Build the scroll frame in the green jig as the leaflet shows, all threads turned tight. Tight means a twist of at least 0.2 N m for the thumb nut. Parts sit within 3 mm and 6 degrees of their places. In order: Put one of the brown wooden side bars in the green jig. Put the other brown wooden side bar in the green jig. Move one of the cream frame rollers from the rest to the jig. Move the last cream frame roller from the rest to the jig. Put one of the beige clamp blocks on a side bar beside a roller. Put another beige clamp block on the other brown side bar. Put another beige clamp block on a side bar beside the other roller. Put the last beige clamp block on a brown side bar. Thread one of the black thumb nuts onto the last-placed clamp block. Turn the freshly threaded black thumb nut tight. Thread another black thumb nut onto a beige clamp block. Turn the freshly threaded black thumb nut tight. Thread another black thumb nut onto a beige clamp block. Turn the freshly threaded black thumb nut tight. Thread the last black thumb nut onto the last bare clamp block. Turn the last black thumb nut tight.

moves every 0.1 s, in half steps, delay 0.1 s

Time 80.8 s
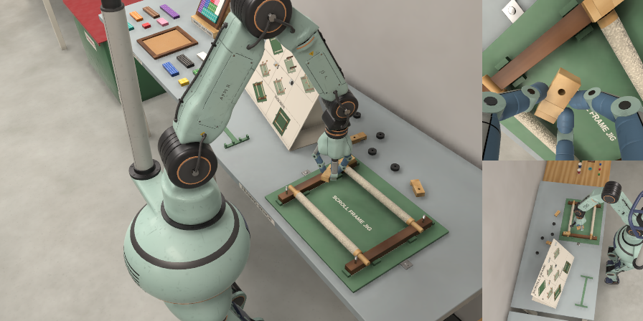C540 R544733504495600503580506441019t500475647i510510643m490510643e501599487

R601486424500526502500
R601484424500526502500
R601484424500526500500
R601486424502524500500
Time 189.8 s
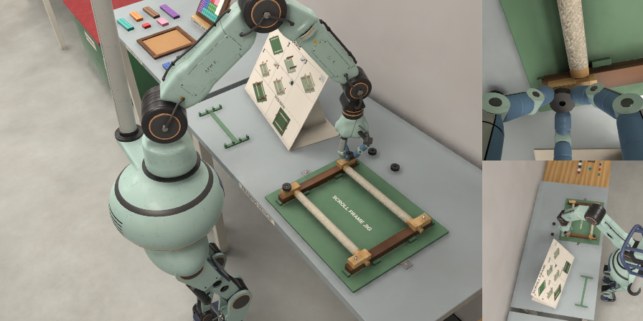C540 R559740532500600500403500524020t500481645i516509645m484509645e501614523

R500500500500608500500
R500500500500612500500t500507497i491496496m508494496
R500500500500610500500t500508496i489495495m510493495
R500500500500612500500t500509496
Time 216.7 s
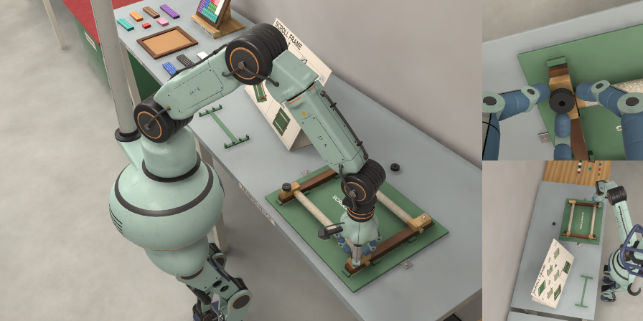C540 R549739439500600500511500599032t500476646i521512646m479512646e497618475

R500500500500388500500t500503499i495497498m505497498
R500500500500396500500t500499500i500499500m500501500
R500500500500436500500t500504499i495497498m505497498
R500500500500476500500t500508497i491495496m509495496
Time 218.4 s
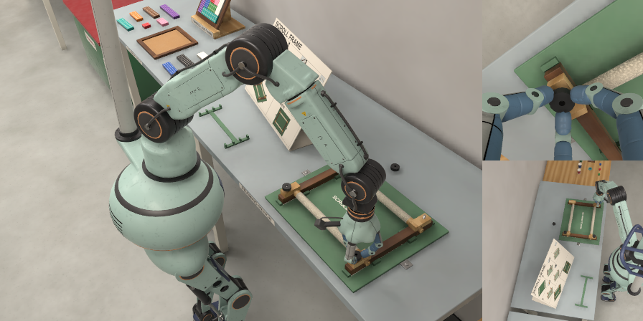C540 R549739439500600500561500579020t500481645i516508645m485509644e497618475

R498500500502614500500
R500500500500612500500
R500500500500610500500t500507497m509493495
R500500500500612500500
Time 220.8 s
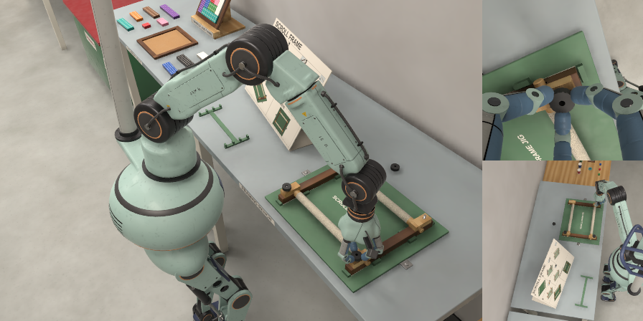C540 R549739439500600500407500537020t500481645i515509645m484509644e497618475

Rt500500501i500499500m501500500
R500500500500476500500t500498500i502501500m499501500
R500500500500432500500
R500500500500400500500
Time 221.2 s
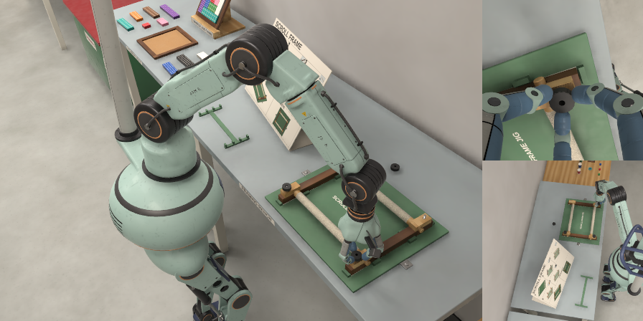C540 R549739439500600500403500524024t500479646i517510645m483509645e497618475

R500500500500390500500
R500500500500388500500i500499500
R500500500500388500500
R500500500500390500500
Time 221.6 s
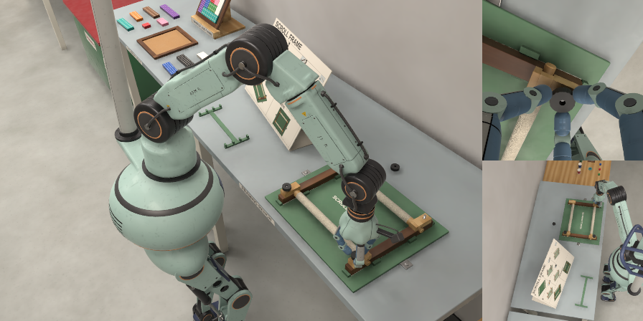C540 R549739439500600500416500446025t500479645i517511645m483510645e497618475

R500500500500388500500
R500500500500390500500
R500500500500390500500
R500500500500388500500
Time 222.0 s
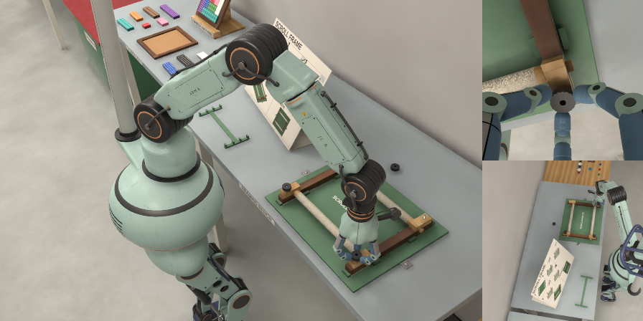C540 R549739439500600500483500402025t500479645i518511645m483510645e497618475

R500500500500388500500
R500500500500388500500
R500500500500388500500i499498499
R500500502500388500500
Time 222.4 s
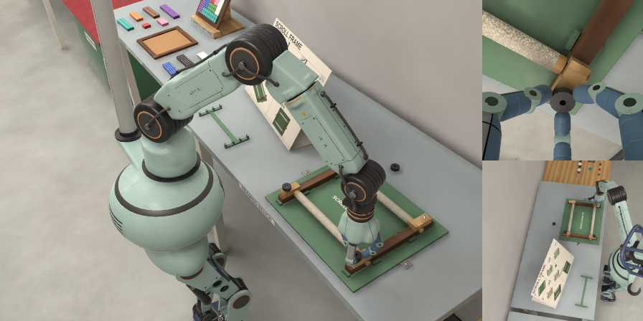C540 R549739439501600500561500421025t500479645i518510645m483510645e497618475

R500500500500390500500
R500500500498390500500
R500500500498390500500
R500500502500388502500
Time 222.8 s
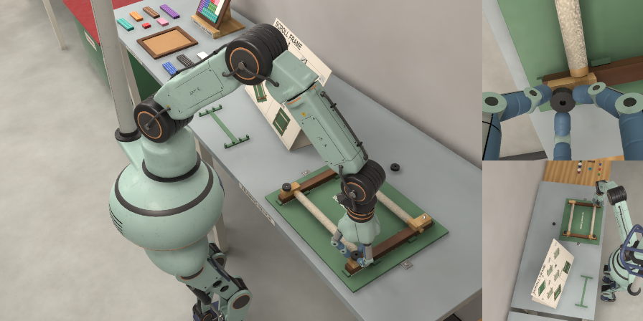C540 R549739439501600500600499491025t500479645i517510645m483510645e497618475

R500500500500390502500i499499500
R500500500500390500500
R500500500500388500500m501501500
R500500500500388500500
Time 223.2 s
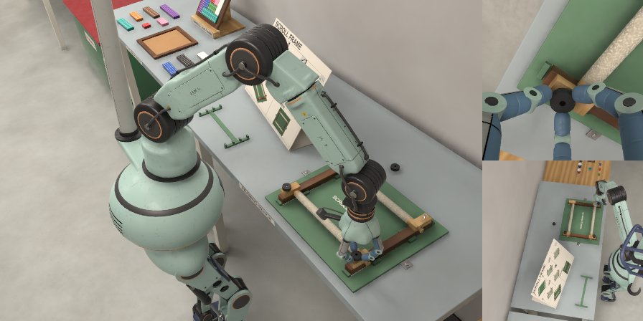C540 R549739439500600500574500567024t500479645i517510645m482510645e497618475

R500500500500390500500
R498500500498388500500
R498500500498388500500
R500500500500390500500t500499501i500500501m500500501
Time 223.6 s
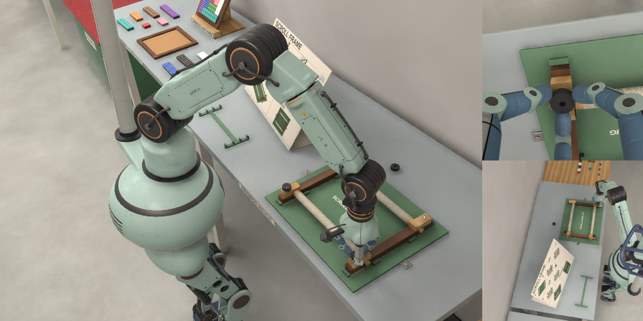C540 R549739439500600500500500600025t500479645i517510645m482511645e497618475

R500500500500390500500t500502500i496498499m504497499
R500500500500412500500t500506498i492495497m508495497
R500500500500456500500t500498501i503502501m498501501
Ri505503502m496503502
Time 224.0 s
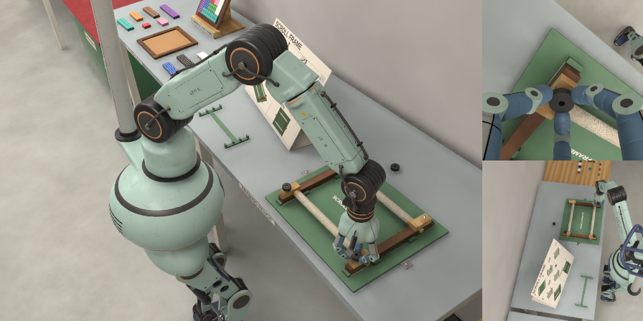C540 R549739439500600500436500577021t500480645i515509645m484509645e497618475

Ri506503502
Rt500502499i497498499m503499499
Rt500507498i490494496m510494496
Rt500504500i496497500m504498500
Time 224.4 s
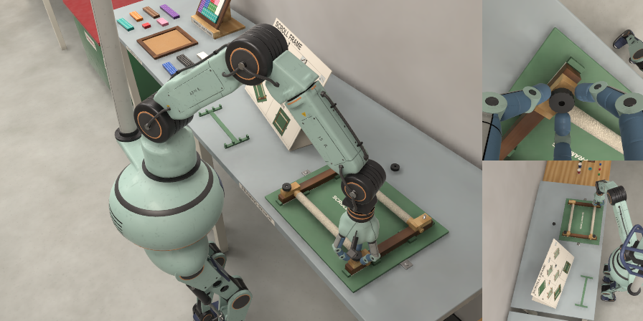C540 R549739439500600500435500576026t500478646i518511646m482511646e497618475

Rt500498501i501500501m499501501
Rt500502499i497498498m504498498
Rt500507496i490494494m510494494
Rt500511495i487492492m514492492
Ri488493494
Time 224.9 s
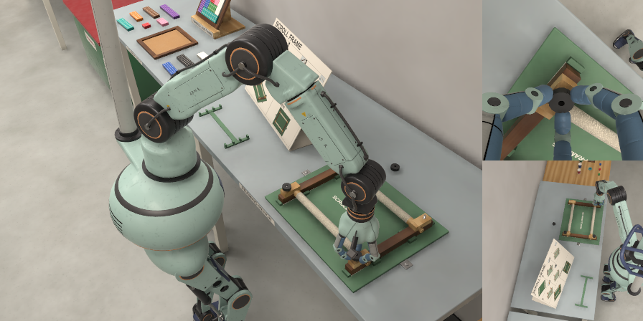C540 R549739439500600500436500576021t500480645i515509645m484509645e497618475

R500498500500524500500t500509496m512493494
R500498500500568500500
R500500500500600500500i488494494
R500500500500610500500
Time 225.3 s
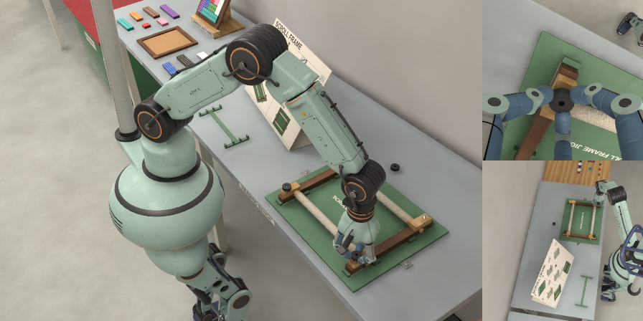C540 R549739439500600500463500593020t500481645i515508645m485509645e497618475

R500500500500612500500
R500498500500610500500
R500498500500612500500
R500500500500612500500
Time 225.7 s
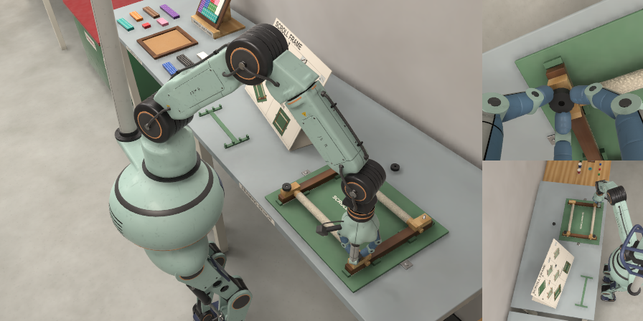C540 R549739439500600500544500590020t500481645i515508645m485509645e497618475

R500500500500612500500
R498500500500612500500
R498500500500610498500
R498498500502612498500
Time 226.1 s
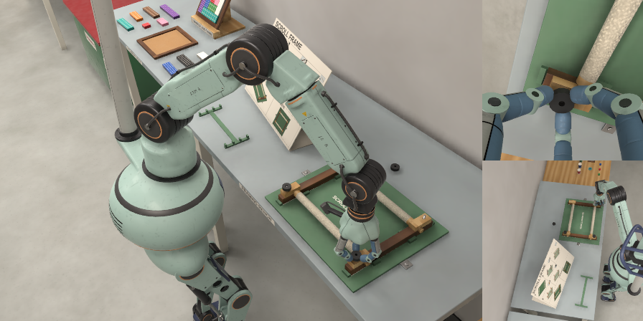C540 R549740439500600499596500529020t500481645i515508645m485509645e497618475

R498498500502612500500
R500500500500612500500
R500500500500610500500
R500500500500610500500
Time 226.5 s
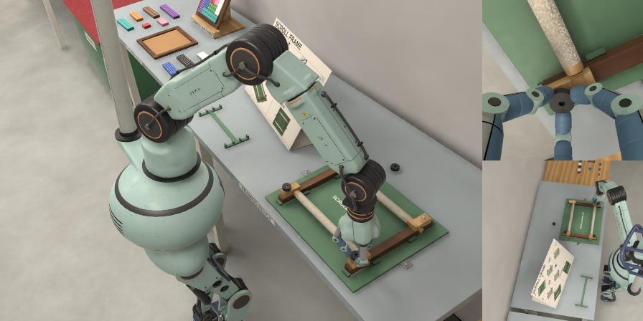C540 R549740439500600500586500449020t500481645i515508645m485510645e497618475

R500500500500614500500
R500500500500612500500
R500500500500610498500i487495494m511491494
R500500502500610498500
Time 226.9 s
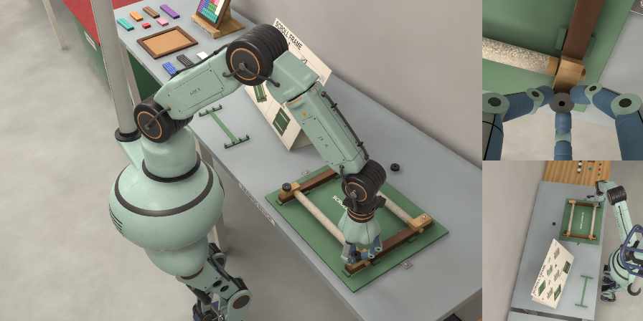C540 R549740438500600500520500402020t500481645i515508645m485510645e497618475

R500498502502612500500
R500500500502612500500
R500500500500612500500
R500500502500612500500
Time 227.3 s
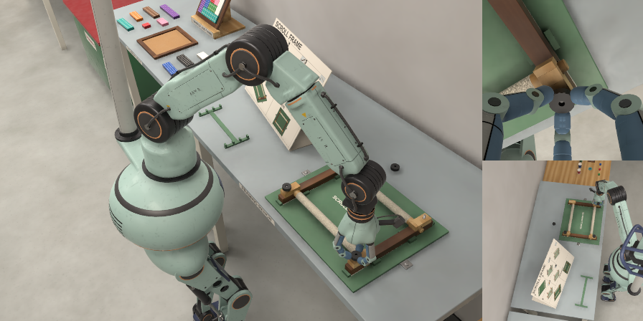C540 R549740438500600500442500419020t500481645i515509645m484509645e497618474

R500500502500612500500
R500500500500610500500
R500500500500612500500
R500500500500610500500
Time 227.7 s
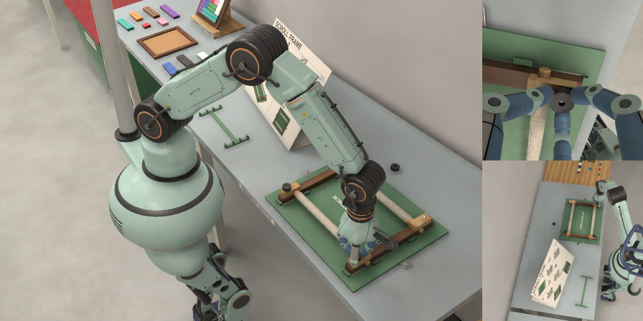C540 R549740439500600500401500489020t500481645i515509645m484509645e497618474

R500498500500586500500
R500498500500544500500i488493494m512493494
hold
hold
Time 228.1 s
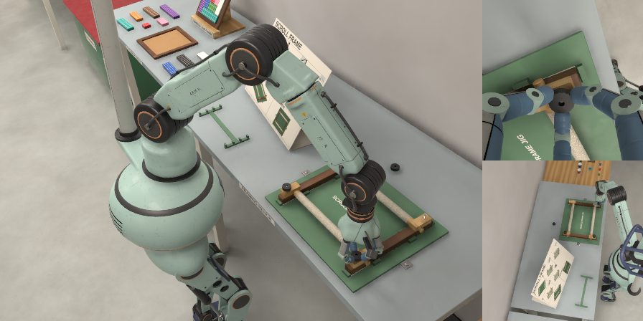C540 R549740439500600500407500538020t500481645i515509645m484509645e497618474

R500500500t500506497i491495495m509495495
Rt500502499i497498498m503498498
R500500500500492500500t500499500i501501500m499500500
R502498500500454500500t500497500i502502500m497501500
R500498500500414500500i502501500m498501500
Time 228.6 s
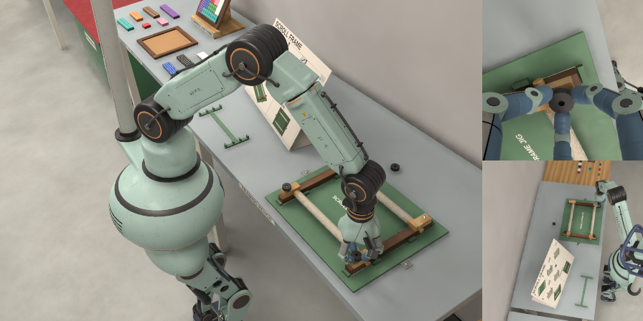C540 R549740439500600500405500531023t500480645i516510645m483509646e497618474

R500500500500394500500
R500500500500388500500t500501500
R500500500500388500500t500500501i502501500m499501500
R500500500500390500500
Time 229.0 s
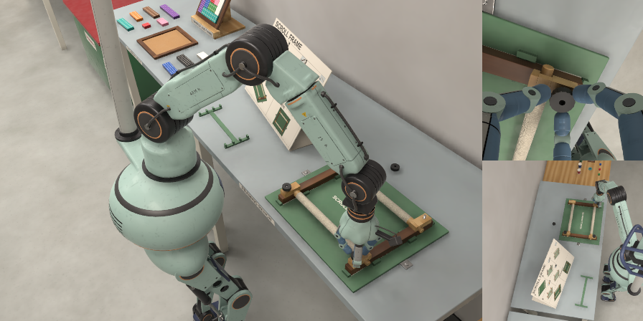C540 R549739439500600500410500455026t500478645i518510645m482510645e497618475

R500500500500388500500m498501501
R500500500500388500500t500499500i502501501m498501501
R500500500500388500500t500498500i502501501m498501501
R500500500500390500500
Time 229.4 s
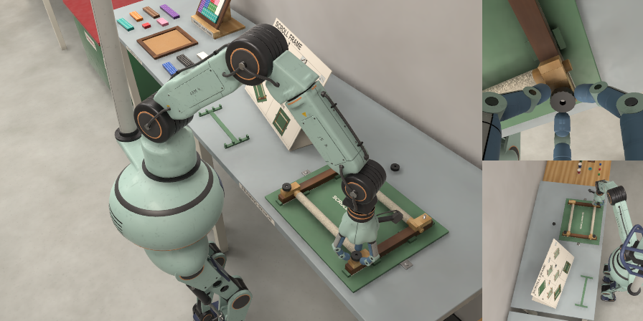C540 R549739439500600500473500404029t500477646i520512646m480511646e497618475

R500500500500390500500m499501500
R500500500500392500500
R500500500500388500500
R500500500500388500500
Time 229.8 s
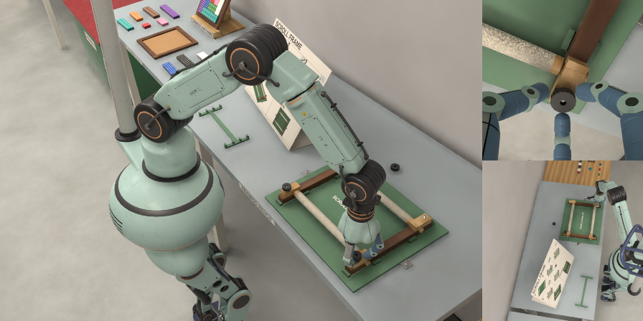C540 R549739439500600500552500415032t500476646i521512646m479512646e497618475

R500500500500390500500
R500500500500390500500
R500500500500388500500
R500500500500388500500
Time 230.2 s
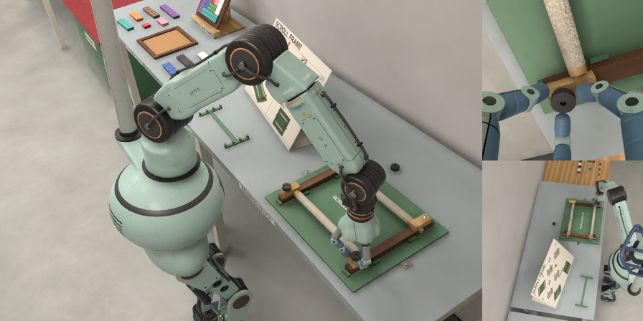C540 R549739439500600500598500481032t500476646i521512646m479512646e497618475

R500500500498390500500
R500500500498388500500
R500500500500388500500
R500500500500388502500
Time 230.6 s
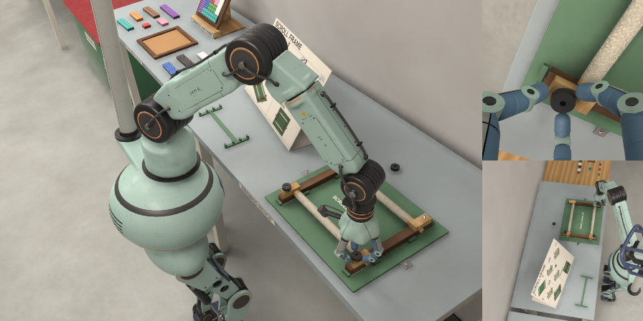C540 R549739439501600500580500559032t500476646i521512646m479512646e497618475

R500500500500390500500
R500500500500390500500
R500500500498390500500
R500500500498390500500
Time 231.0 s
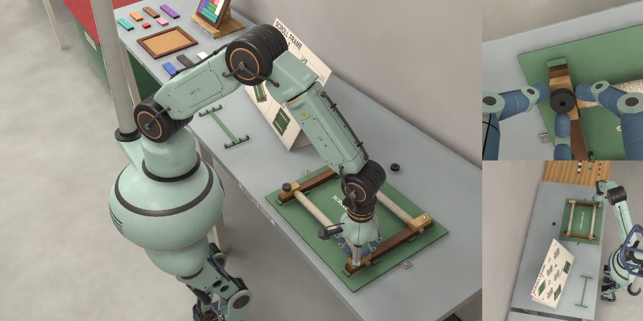C540 R549739438500600500511500599032t500476646i521512646m479512646e497618474

R500500500500390500500t500503499i495497498m505497498
R500502500500396500500t500499500i501500500m500501500
R500502500500434500500t500504499i495497498m505497498
R500500500500476500500t500508497i491495496m509495496
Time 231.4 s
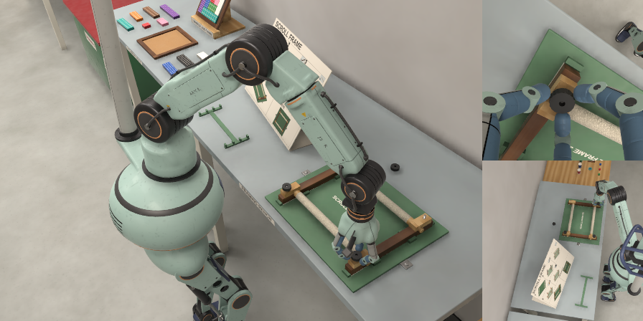C540 R549740439500600500439500580029t500477646i519511646m481511646e497618474

Rt500511496i486492494m513492494
R500500500t500506498i492495497m508495497
Rt500507497i490494495m510494495
R500500500500508500500
R500500500500546500500
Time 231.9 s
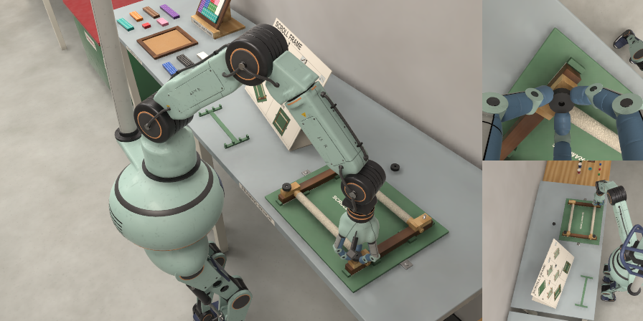C540 R549740439500600500436500577020t500481645i515509644m484509644e497618474

R500500500500588500500i490495495
R500500500500608500500
R500500500500612500500
R500500500500612500500
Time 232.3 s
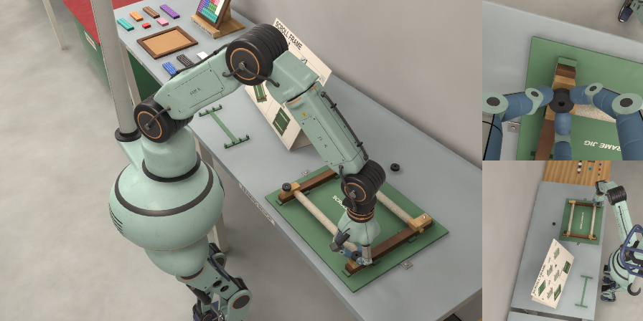C540 R549740439500600500484500599020t500481645i515508644m484509644e497618475

R500500500500612500500
R500500500502612500500
R500500500502612500500
R498500500500610500500
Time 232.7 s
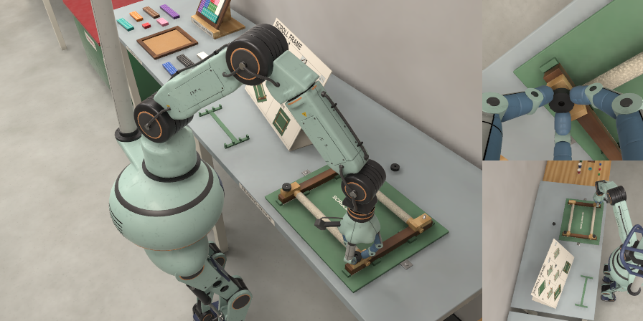C540 R549740439500600500562500578020t500481645i515508644m484509644e497618475

R500500500500612500500
R500500500500612500500
R498500500500610500500
R498500500500610500500
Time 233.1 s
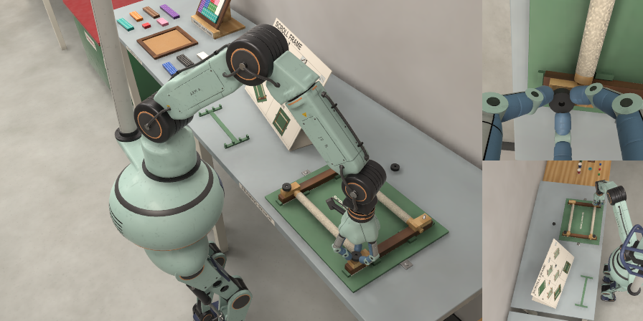C540 R549740439500600500600500507020t500481645i515508644m484509644e497618475

R498500500500612498500
R498500500500612498500
R500500500502610500500
R500500500502612500500
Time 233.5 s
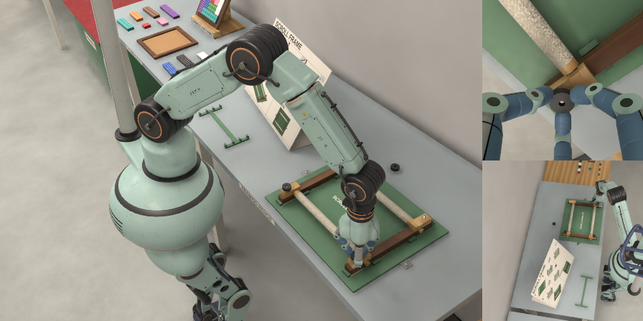C540 R549740439501600500573499431020t500481645i515508644m484510644e497618475

R500500500500610500500
R500500502500610500500i489496495m509493495
R500500502500612500500
R500500500500612500500
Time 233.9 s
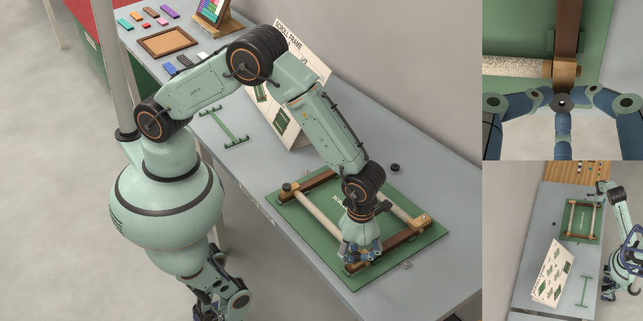C540 R549740438500600500499500400020t500481645i515508644m484509644e497618474

R500500500500610500500
R500500502500610500500
R500500502500610500500
R500500500500612500500
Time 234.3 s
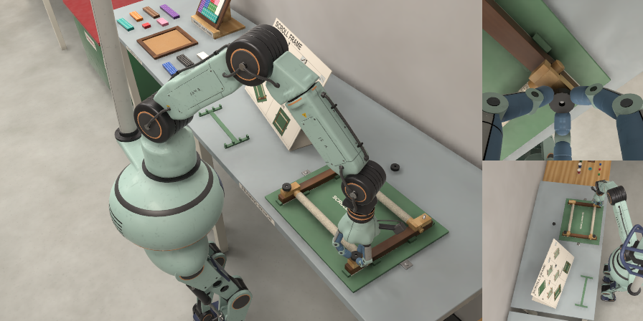C540 R549740438500600500426500433020t500481645i515509644m484509644e497618474

R502500500500612500500
R502500500500612500500
R500500502500604500500
R500500500500566500500
